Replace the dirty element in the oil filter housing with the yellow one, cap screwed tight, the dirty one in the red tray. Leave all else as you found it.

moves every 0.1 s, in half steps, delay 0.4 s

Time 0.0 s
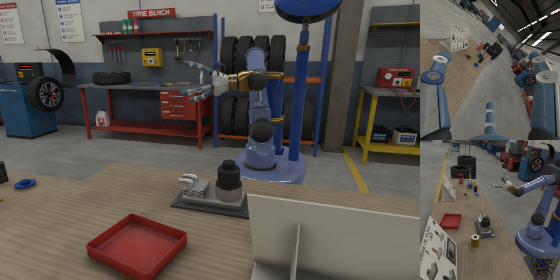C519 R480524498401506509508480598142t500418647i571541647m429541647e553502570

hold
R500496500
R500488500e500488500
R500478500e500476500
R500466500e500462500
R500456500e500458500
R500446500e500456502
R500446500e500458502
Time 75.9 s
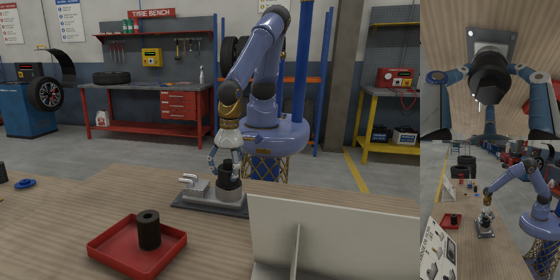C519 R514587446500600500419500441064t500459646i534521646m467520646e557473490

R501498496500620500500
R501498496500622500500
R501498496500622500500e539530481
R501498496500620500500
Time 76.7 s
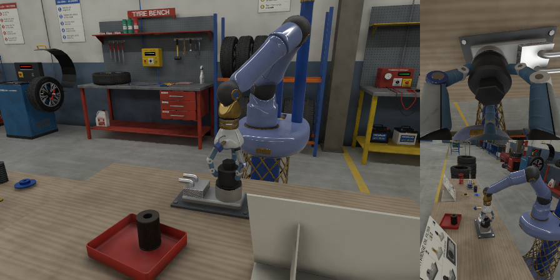C519 R515587446501600501447500585064t500460646i535521646m467520646e570481483

R497496496500504500500
Rt500510498m512490496
hold
R500500500500500500500i487489496
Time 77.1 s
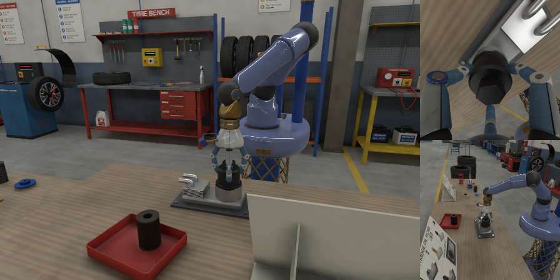C519 R515587446500600500510500600064t500460646i535521646m467521646e576486481

hold
hold
hold
R500500500500500500500
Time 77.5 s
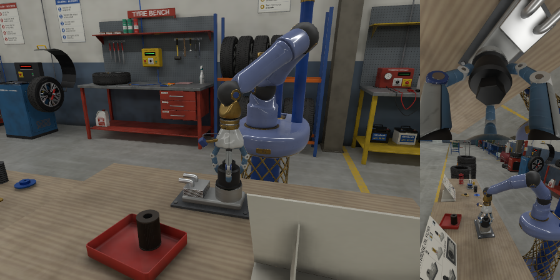C519 R515587446500600501511499599064t500460646i535521646m467520646e576486481

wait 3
Ri486490496m510491497
R498498498498496500500t500505499i493495499m505496499
R497496496498492500500t500499500i500500501m500501500
R497496496498492500500i501500500m500501500
R497498496500492500500t500498500i502500500m499501500
R498500498500486500500t500497500i502499499m499500500
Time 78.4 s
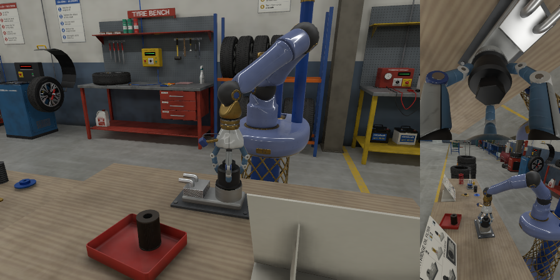C519 R515587446500600501511499599064t500459646i535520646m467520646e576486481

R500500500500472500500t500496500i503500500m498500500
R500500502500436498500t500496500i504501500m496502500
R500500502500400498500i503501500m495503500
R500498500500384500500m496502500
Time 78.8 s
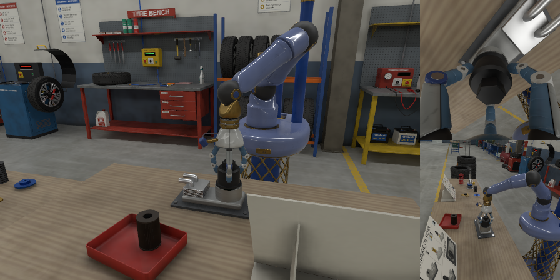C519 R515587445500600500503500600070t500457646i537522647m464522646e576485481

R500498500500380500500i500501500m498500500
R500500500500380500500e470478513
R500500500500378500500
R500500500502378500500
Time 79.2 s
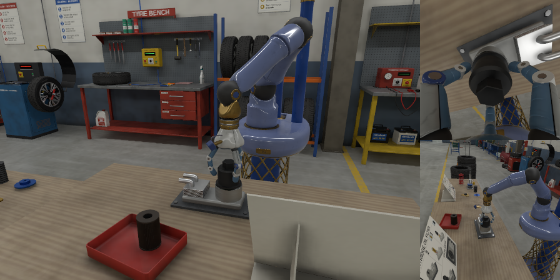C519 R515587446500600500444500583077t500454646i541523647m460524646e570480484

R500498500502378498500
R500500500500380498500
R500500502500380498500
R500500502500380500500
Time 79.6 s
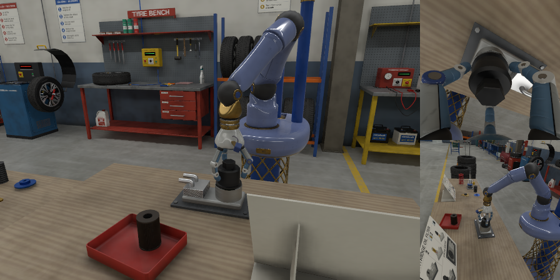C519 R515587445500600500402500520078t500453646i540524647m459523646e565477486

R500500500500380500500e472490515
R502498500500378498500
R502498500500380498500
R500498500500382498500
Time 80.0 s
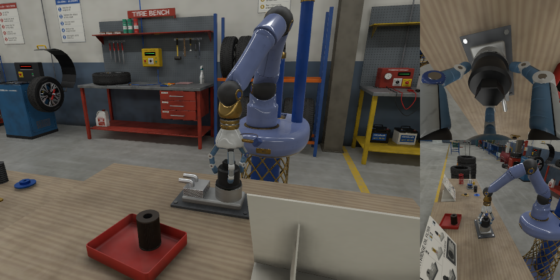C519 R514587446499600500421500438078t500453646i540524647m459523646e557473490

R500500502500380498500
R500500500500380498500
R500500500500378500500e472496513
R500500500500380500500
